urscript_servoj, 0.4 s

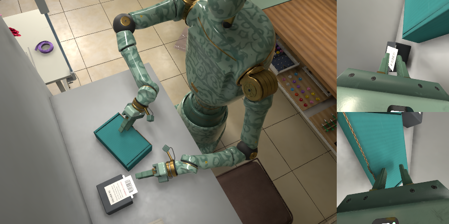R joints 102 8 -117 99 57 -72 31, 562 38 96, 69 19 -70, 67 18 72, 35. L joints 16 30 -9 106 50 -39 -84, 602 259 99, 89 -34 -29, -30 3 -95, 20. Torso joints 290. Base. Camera 688 478 1117, -30 -36 -88, -85 51 8
servoj([1.7835, 0.1386, -2.0418, 1.7223, 0.9919, -1.2592, 0.5357]) # right
rq_move(173) # right
servoj([0.2853, 0.5204, -0.1531, 1.8530, 0.8784, -0.6834, -1.4578]) # left
rq_move(209) # left
set_torso([0.290])
set_base([0.000, 0.000, 0.0000])

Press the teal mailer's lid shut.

servoj([1.7802, 0.1376, -2.0444, 1.7193, 0.9927, -1.2569, 0.5342]) # right
rq_move(171) # right
servoj([0.3537, 0.8302, -0.5209, 1.6768, 1.1179, 0.0300, -1.9062]) # left
set_base([0.000, 0.000, -0.0002])
